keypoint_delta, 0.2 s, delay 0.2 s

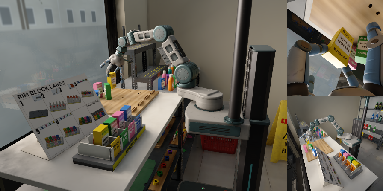R -242 346 1580, -44 86 25, -50 0 -87, 52, tips 0 -36 156, 101 0 154, 0 35 156, -98 0 155. Base. Camera 1395, -1 31 95, 100 4 0

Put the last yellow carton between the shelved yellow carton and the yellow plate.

R552464421494501486509501512t500519493i497500501m500470486r500500500 B500500500
